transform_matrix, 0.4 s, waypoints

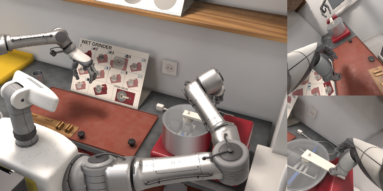R 661 -395 286, 1 -1 -100, 100 1 1, 49, tips 13 17 135, 25 85 136, 7 80 134, -11 44 71. L 656 229 239, 0 -1 -100, -22 98 0, 54, tips 13 -16 134, 26 -85 136, 7 -86 136, -11 -44 71. Base. Camera -503 -682 1197, 72 37 -59, 46 -89 1
right matrix: -0.010 1.000 0.009 0.661 1.000 0.010 -0.010 -0.395 -0.010 0.009 -1.000 0.286; gripper: 0.049; thumb: 0.013 0.017 0.135; index: 0.025 0.085 0.136; middle: 0.007 0.080 0.134; ring: -0.011 0.044 0.071
left matrix: -0.976 -0.219 -0.003 0.656 -0.219 0.976 -0.006 0.229 0.004 -0.005 -1.000 0.239; gripper: 0.054; thumb: 0.013 -0.016 0.134; index: 0.026 -0.085 0.136; middle: 0.007 -0.086 0.136; ring: -0.011 -0.044 0.071
base: 0.000 0.000 0.000

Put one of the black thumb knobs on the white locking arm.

right gripper: 0.073; thumb: 0.009 -0.010 0.133; index: 0.016 0.112 0.135; middle: 0.006 0.048 0.082; ring: -0.011 0.044 0.070
left matrix: -0.976 -0.219 -0.003 0.656 -0.219 0.976 -0.006 0.229 0.005 -0.005 -1.000 0.239; thumb: 0.013 -0.015 0.134; index: 0.026 -0.086 0.136
